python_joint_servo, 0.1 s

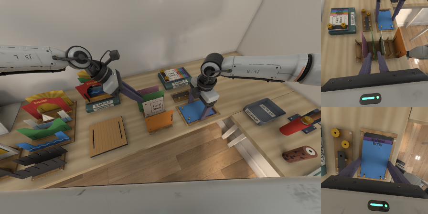R joints 90 39 -106 97 -95 76 -50, 476 -199 18, 2 -5 -100, -94 -33 0, 100. L joints 104 42 -120 98 -54 40 -34, 494 79 99, 7 -58 -81, -94 -31 14, 22. Torso joints 343. Base. Head -2 54. Camera 143 -3 503, 59 -2 -81, -4 -100 0
right.servo_j([1.565, 0.680, -1.854, 1.692, -1.652, 1.319, -0.877])
right.gripper.move(0.100)
left.servo_j([1.818, 0.735, -2.099, 1.715, -0.944, 0.701, -0.597])
left.gripper.move(0.022)
torso.move(0.343)
base.move(0.000, 0.000, 0.000)
head.move(-0.042, 0.939)

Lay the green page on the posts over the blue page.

right.gripper.move(0.122)
left.servo_j([1.819, 0.736, -2.099, 1.716, -0.944, 0.701, -0.596])
left.gripper.move(0.000)
